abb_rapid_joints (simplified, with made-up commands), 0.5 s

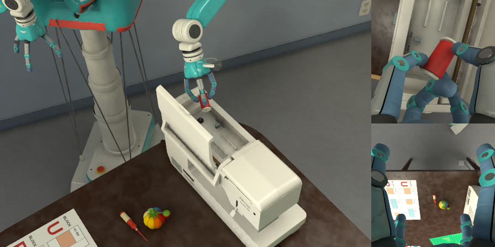R joints 94 19 -51 81 91 -112 -8, 419 8 482, 0 0 -100, 0 100 0, 126, tips 0 -73 123, 72 0 123, 0 72 123, -72 0 123. L joints 86 103 -94 116 -105 63 56, 437 528 374, 39 25 -89, 85 26 45, 9, tips 0 40 123, 18 0 125, 0 17 79, -18 0 125. Torso joints 576. Camera 1532 758 1595, -62 -17 -77, -19 98 -6
T_ROB_R: MoveAbsJ [94.2,19.0,-51.2,81.2,91.3,-112.1,-8.0], v10, fine, tool0;
T_ROB_R: g_MoveTo 126.1;
T_ROB_R: Set_thumb [0.0,-72.6,123.2];
T_ROB_R: Set_index [72.4,0.0,123.3];
T_ROB_R: Set_middle [0.0,72.4,123.3];
T_ROB_R: Set_ring [-72.4,0.0,123.3];
T_ROB_L: MoveAbsJ [85.8,103.1,-93.8,115.5,-105.2,62.8,55.7], v10, fine, tool0;
T_ROB_L: g_MoveTo 9.1;
T_ROB_L: Set_thumb [0.0,39.6,123.4];
T_ROB_L: Set_index [18.2,0.0,124.6];
T_ROB_L: Set_middle [0.0,17.1,79.2];
T_ROB_L: Set_ring [-18.5,0.0,124.5];
Set_torso [575.5];

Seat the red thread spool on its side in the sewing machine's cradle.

T_ROB_R: MoveAbsJ [94.2,19.0,-51.2,81.3,91.3,-112.0,-8.0], v10, fine, tool0;
T_ROB_L: MoveAbsJ [81.6,91.6,-100.2,105.8,-128.0,60.0,94.9], v200, fine, tool0;
T_ROB_L: g_MoveTo 8.9;
T_ROB_L: Set_index [0.6,0.0,115.9];
T_ROB_L: Set_middle [0.0,17.2,78.9];
T_ROB_L: Set_ring [-0.9,0.0,115.9];
